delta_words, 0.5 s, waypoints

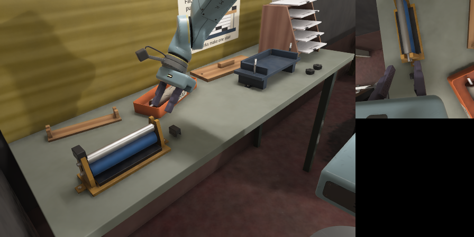R -74 295 578, -49 76 -43, -66 0 75, 43. Camera 410, -4 52 86, 100 7 0

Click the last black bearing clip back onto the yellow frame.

R right 40 down 50 away 36 tipaway 0
